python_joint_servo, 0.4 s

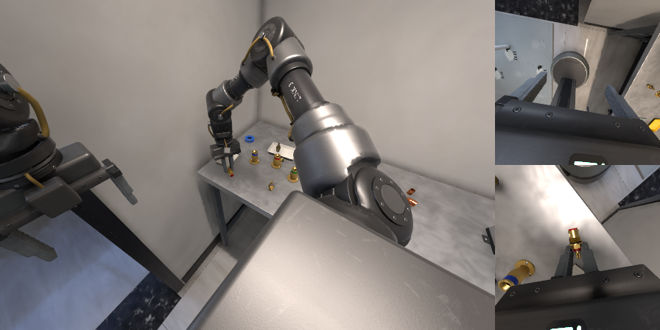R joints -61 141 22 95 -42 28 -16, 495 -434 46, -15 8 -99, 42 91 1, 18. L joints 143 -2 -109 107 -51 45 -154, 386 -22 315, 0 0 -100, 0 -100 0, 110. Torso joints 729. Camera 102 -65 579, 45 -57 -69, -79 -62 0
right.servo_j([-1.067, 2.458, 0.378, 1.652, -0.734, 0.484, -0.278])
right.gripper.move(0.018)
left.servo_j([2.500, -0.032, -1.905, 1.869, -0.896, 0.778, -2.695])
left.gripper.move(0.110)
torso.move(0.729)

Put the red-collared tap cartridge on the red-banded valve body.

right.servo_j([-0.826, 2.295, 0.289, 1.759, -0.709, 0.496, -0.534])
right.gripper.move(0.000)
left.servo_j([2.501, -0.037, -1.904, 1.865, -0.896, 0.780, -2.695])
